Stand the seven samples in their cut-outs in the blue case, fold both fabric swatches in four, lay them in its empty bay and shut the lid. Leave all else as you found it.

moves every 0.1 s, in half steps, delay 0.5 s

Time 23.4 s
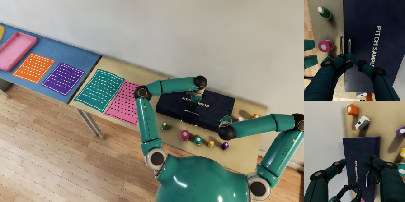C560 R585771375527574562471567432036t500473645i512526646m488526646e644718343 L548784407497600493538508592000t500504644i512494646m488494646e478730393

hold
hold
L496516490507500498500
L491534478514500494500t500505501i500495501m500495501
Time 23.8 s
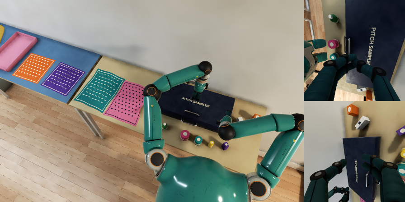C560 R586771375527574562471567432036t500473645i512526646m488526646e644718343 L551776413492598480537521590000t500502643i512497645m488497645e487729394

L487542471518500493500t500513502i500488501m500488501
L487542471518500493500t500518502i500483501m500483501
L488544472518500493500i500485500m500485500
L490544473517500491500
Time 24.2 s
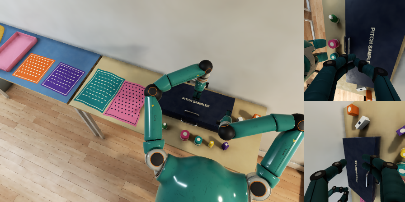C560 R586771375526574562471567432036t500473645i512526646m488526646e644718343 L551776413492598481537520591000t500505643i512495645m488495645e488729394

L488542472517500491500
L490542473515500493500e473502493
L494538480513500496500
L497534489
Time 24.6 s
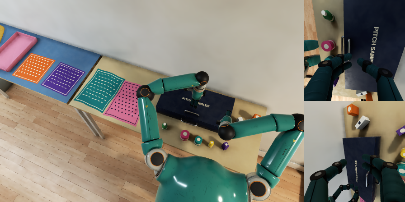C560 R585771375526574562471567432036t500473645i512526646m488526646e644718343 L548785407497600495538506592018t500518645i512484646m488484646e478730394

L499532499501500499500
L500530503
L500530503
L501528501
